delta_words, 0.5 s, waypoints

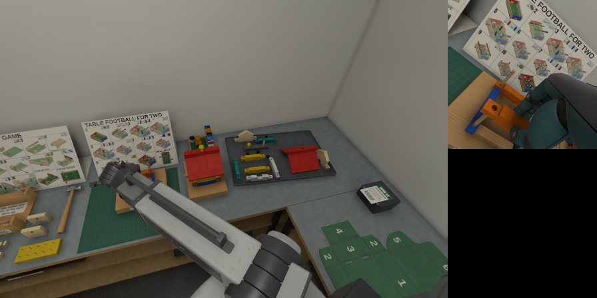R -402 750 519, 0 100 1, -22 -1 98, 13, tips 15 32 122, 23 59 122, 6 61 123, -8 29 63, -17 31 56. Base. Head -36 46. Camera 912, 0 72 69, 100 0 0

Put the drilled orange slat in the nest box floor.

R down 29 close 13t503518493i498492498m500494498r500499499l500500501 B500500500 E501500
